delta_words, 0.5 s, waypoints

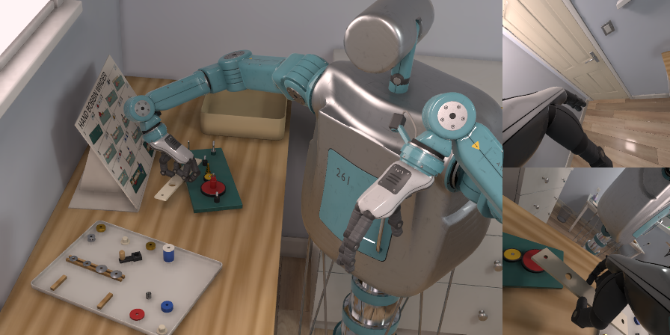R -138 1077 1555, 0 100 0, 92 0 -39, 16, tips 17 25 107, 18 67 108, 6 45 63. L 215 684 839, 0 100 0, 76 0 65, 96, tips 15 12 123, 21 -106 124, 4 -106 125. Base. Camera 1188, 3 55 83, 100 -5 0

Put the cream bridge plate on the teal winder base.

R right 77 down 25 away 124 ccw 36 close 15t500510496i502490496m500500500 L right 0 B500500500
